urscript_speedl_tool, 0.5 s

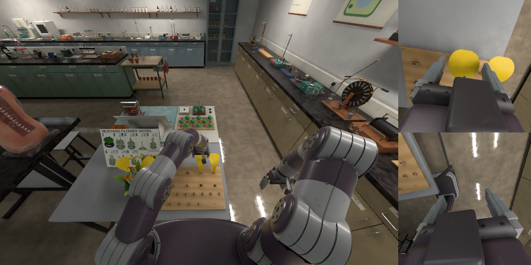R 373 673 292, 0 100 0, 100 0 0, 94. L 10 765 548, -1 97 26, 100 0 0, 88. Base. Camera 902, 0 70 71, 100 0 0

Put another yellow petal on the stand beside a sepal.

speedl(in_tool([0.000, 0.000, 0.000, 0.00, 0.00, 0.00]), a=5) # right
rq_move(0) # right
speedl(in_tool([-0.013, 0.000, 0.042, -0.02, 0.02, 0.00]), a=5) # left
rq_move(17) # left
set_base([0.000, 0.000, 0.000])
